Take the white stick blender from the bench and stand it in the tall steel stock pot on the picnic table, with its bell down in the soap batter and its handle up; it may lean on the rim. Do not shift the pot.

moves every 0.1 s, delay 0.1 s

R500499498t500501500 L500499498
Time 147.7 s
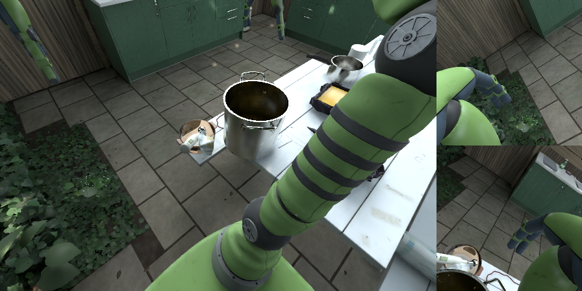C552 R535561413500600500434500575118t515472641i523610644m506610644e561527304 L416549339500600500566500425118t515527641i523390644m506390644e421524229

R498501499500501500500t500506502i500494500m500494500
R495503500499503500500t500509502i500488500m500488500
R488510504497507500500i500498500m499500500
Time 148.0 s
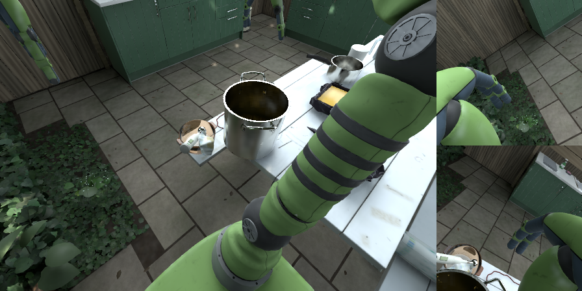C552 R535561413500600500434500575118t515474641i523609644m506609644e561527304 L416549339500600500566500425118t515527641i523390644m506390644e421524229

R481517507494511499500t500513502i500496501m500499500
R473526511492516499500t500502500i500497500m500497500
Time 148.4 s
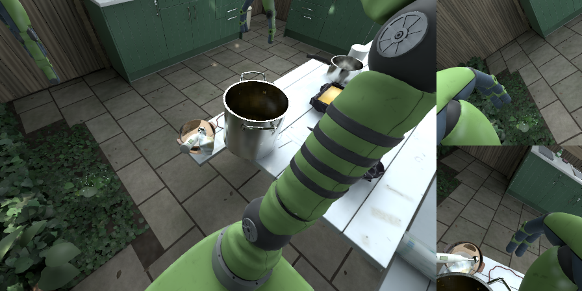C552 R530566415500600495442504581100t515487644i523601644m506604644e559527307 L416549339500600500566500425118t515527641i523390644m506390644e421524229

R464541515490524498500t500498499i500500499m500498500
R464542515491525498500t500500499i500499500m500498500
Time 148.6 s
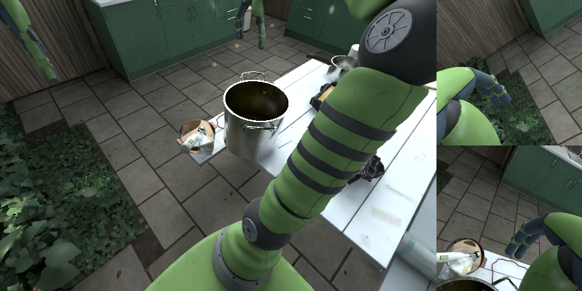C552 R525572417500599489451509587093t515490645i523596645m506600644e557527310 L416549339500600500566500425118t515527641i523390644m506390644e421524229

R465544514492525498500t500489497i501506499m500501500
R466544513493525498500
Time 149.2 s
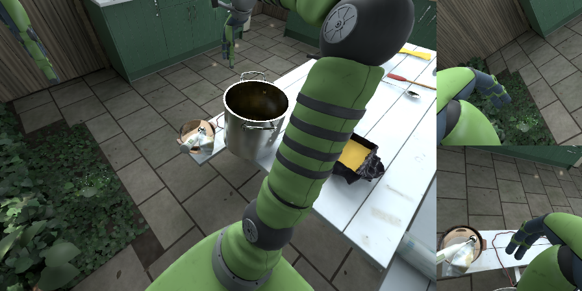C552 R509592423496597476489524597099t515484645i523599643m506598644e549529323 L417549339500600500566500425118t515527641i523390644m506390644e422524229

R470548508495526497500
R470548508496526497500
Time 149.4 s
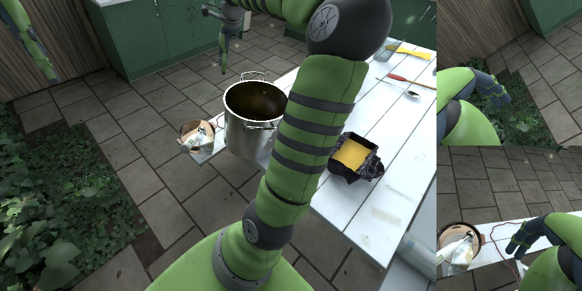C552 R504600425494596473503527596102t515482643i523599643m506598644e546530327 L417549339500600500566500425118t515527641i523390644m506390644e422524229

R471549507496526497500
R472549506497526497500
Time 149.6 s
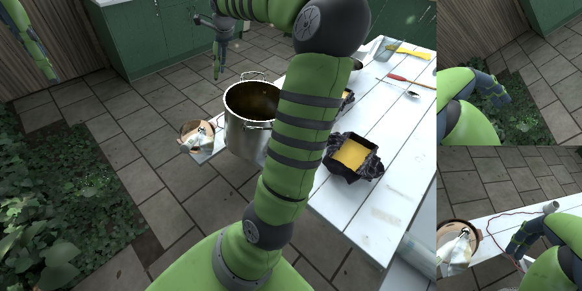C552 R500606426492596472513529595100t515483643i523599643m506598644e542532332 L417549339500600500566500425118t515527641i523390644m506390644e422524229

R473549505497527497500
R473550505498527497500
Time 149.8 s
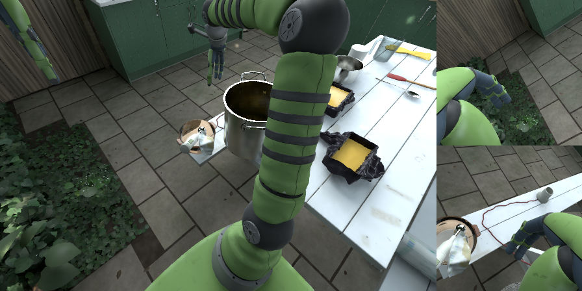C552 R495615427489595471530531590100t515483643i523599643m506598644e538534336 L417549339500600500566500425118t515527641i523390644m506390644e422524229

R474550504499527497500
R474551503499526496500
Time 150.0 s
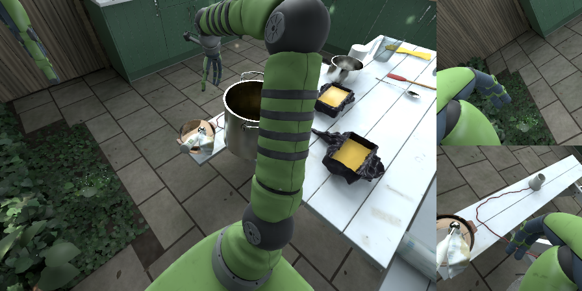C552 R490623428486595471543532584100t515483643i523599643m506598644e533536340 L417549339500600500566500425118t515527641i523390644m506390644e422524228

R475551502499526496500
R475551501500526496500
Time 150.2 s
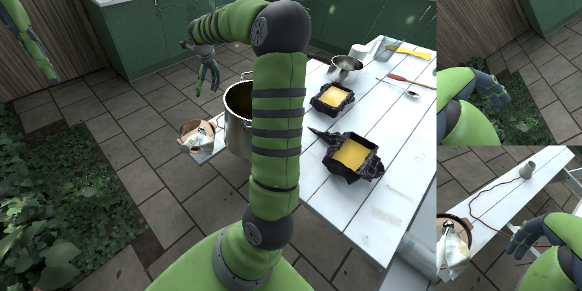C552 R486631429484595472555532577100t515483643i523599643m506598644e527539344 L417549339500600500566500425118t515527641i523390644m506390644e422524228

R476551501501526496500
R476551499501526496500
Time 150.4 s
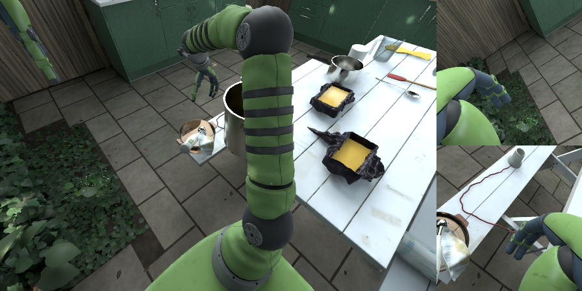C552 R482639430482595474566531568100t515483643i523599643m506598644e521542348 L417549339500600500566500425118t515527641i523390644m506390644e422524228

R477552499501527496500
R476552498502527496500
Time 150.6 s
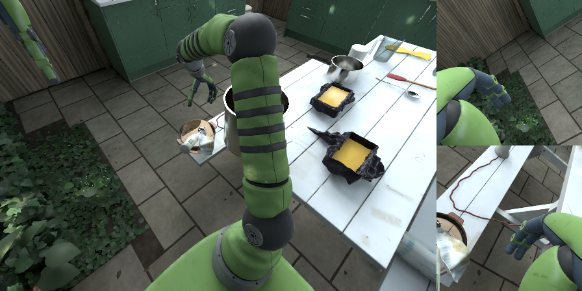C552 R479645430481595476574530561100t515483643i523599643m506598644e515546351 L417549339500600500566500425118t515527641i523390644m506390644e422524228

R477552498502527496500
R477552496503526496500
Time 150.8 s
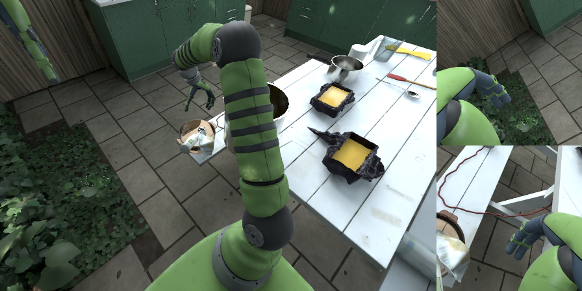C552 R475656430480596480584527547100t515483643i523599643m506598644e509550354 L417549339500600500566500425118t515527641i523390644m506390644e422524228

R478552496503526496500
R478553495503526496500
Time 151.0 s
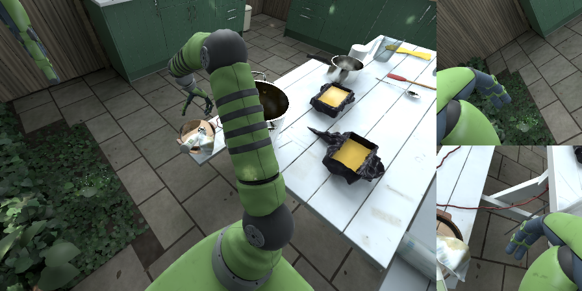C552 R471664430479597484590525534100t515483643i523599643m506598644e503555357 L417549339500600500566500425118t515527641i523390644m506390644e422524228

R478553495504526496500e465541515
R478553493504526496500
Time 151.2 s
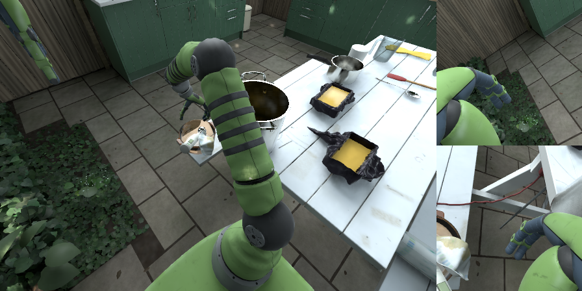C552 R468672430479597489595523522100t515483643i523599643m506598644e497561359 L417549339500600500566500425118t515527641i523390644m506390644e422524228

R478553493505526496500
R479552492505525496500
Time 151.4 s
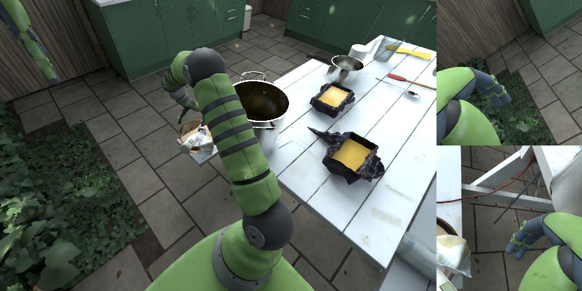C552 R464681429480598494598520509100t515483643i523599643m506598644e491567361 L417549339500600500566500425118t515527641i523390644m506390644e422524228

R479551492505525496500
R481547492505523497500
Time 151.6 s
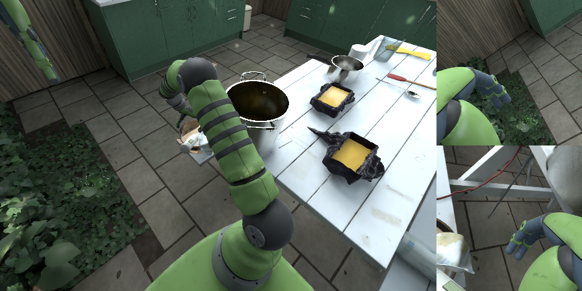C552 R461689429482598499598518495100t515483643i523599643m506598644e486574363 L417549339500600500566500425118t515527641i523390644m506390644e422524228

R484541493505520497500
R488532494504516498500
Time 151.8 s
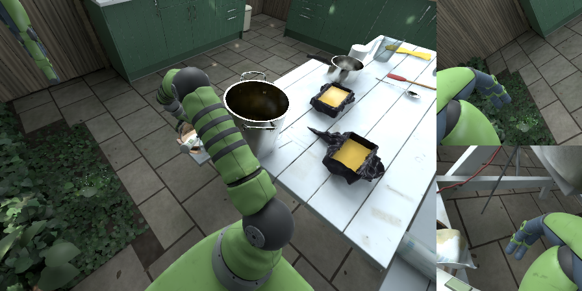C552 R458697428484599503597516483100t515483643i523599643m506598644e481581363 L417549339500600500566500425118t515527641i523390644m506390644e422524228

R491523495503511498500
R495513497502507499500
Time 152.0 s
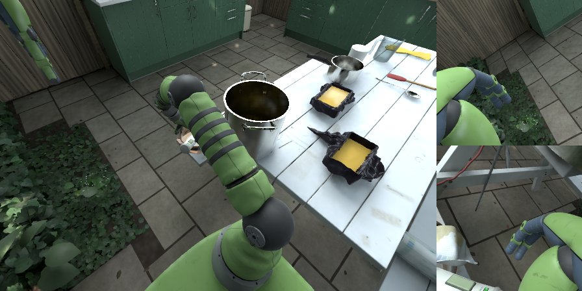C552 R456703427486599507595515474100t515483643i523599643m506598644e478586364 L417549339500600500566500425118t515527641i523390644m506390644e422524228

R497506498
R499502499
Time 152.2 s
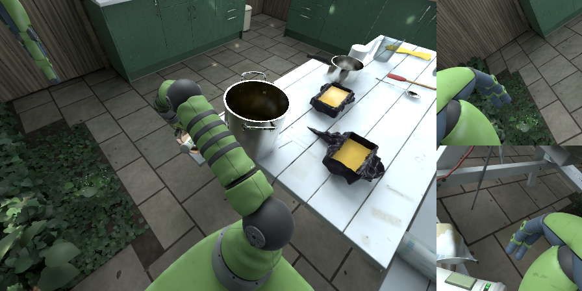C552 R455706427487599509594515469100t515483643i523599643m506598644e477589364 L417549339500600500566500425118t515527641i523390644m506390644e422524228

hold
hold
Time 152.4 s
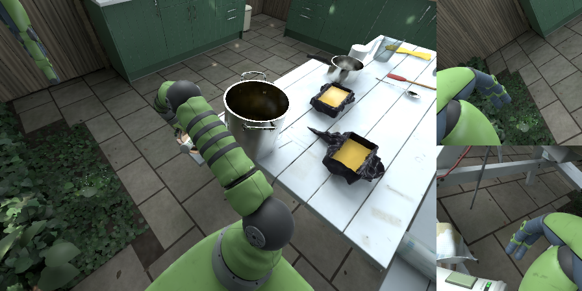C552 R455707427488599510594515468100t515483643i523599643m506598644e476590364 L417549339500600500566500425118t515527641i523390644m506390644e422524228

hold
hold
hold
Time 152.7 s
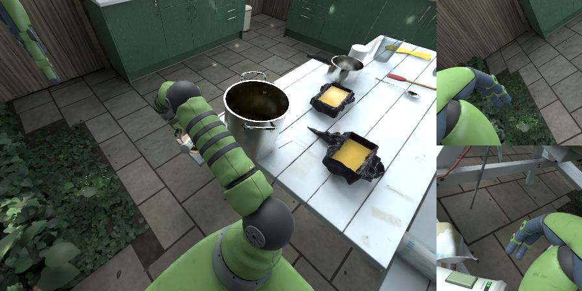C552 R455707427488599510594515468100t515483643i523599643m506598644e476590364 L417549339500600500566500425118t515527641i523390644m506390644e422524228

hold
R501497498
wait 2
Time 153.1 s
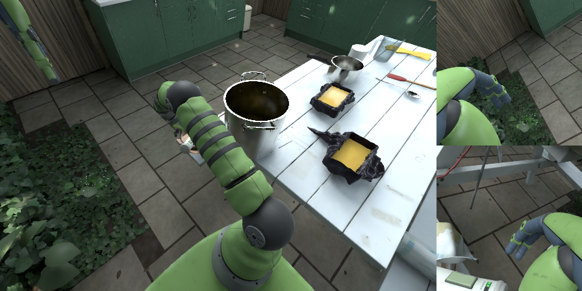C552 R455707427488599510594515468100t515483643i523599643m506598644e476590364 L417549339500600500566500425118t515527641i523390644m506390644e422524228

hold
hold
R497507499
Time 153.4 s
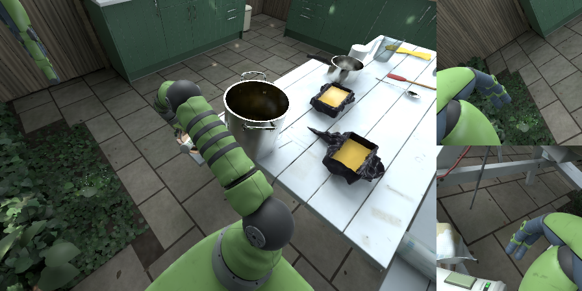C552 R455706426488599510594515468100t515483643i523599643m506598644e476589364 L417549339500600500566500425118t515527641i523390644m506390644e422524228

R493517498
R490533499499500500500
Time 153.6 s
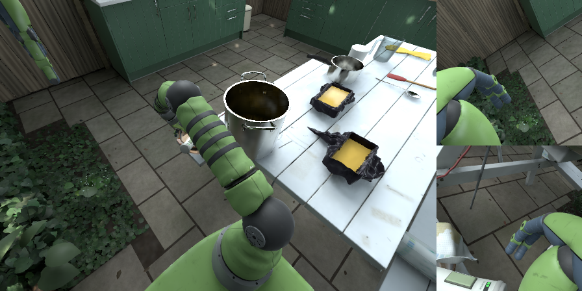C552 R454707426488599510594515468100t515483643i523599643m506598644e476590364 L417549339500600500566500425118t515527641i523390644m506390644e422524228

R489544500
R490553501
